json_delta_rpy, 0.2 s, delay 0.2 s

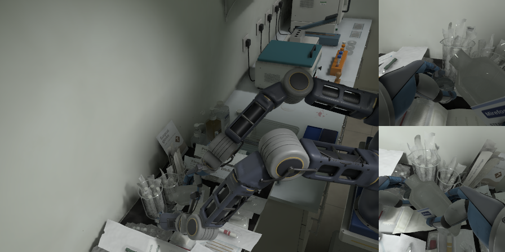R 776 293 907, -6 56 -83, 92 -30 -27, 50, tips 14 8 105, 18 70 105, 3 70 105, -11 70 103. L 818 377 874, 39 -63 -67, -85 -53 0, 47, tips 13 -10 105, 18 -70 105, 4 -70 106, -11 -67 102. Camera 338 901 1791, 44 -65 -62, -87 -47 -12

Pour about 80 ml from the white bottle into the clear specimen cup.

{"right": {"position": {"x": -2.9, "y": -6.0, "z": 6.5}, "rotation": {"roll": 3.2, "pitch": -1.5, "yaw": 1.4}, "grip": 0.43}, "left": {"grip": 0.41}}
